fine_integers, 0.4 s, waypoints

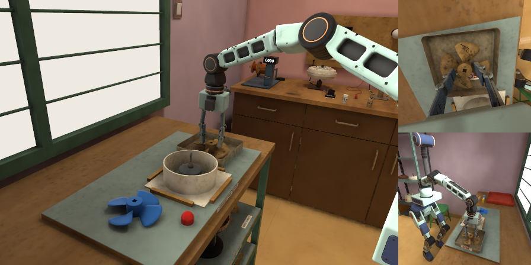R 685 -135 69, 0 0 -100, -95 -31 0, 56. Base. Camera 93 664 510, 58 -71 -39, -76 -64 4
68472,-13492,6926,-25444,18407,-80,5558,0,0,0

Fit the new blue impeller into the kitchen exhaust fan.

68208,-12031,11767,-25435,18405,-76,5557,14,-7,1
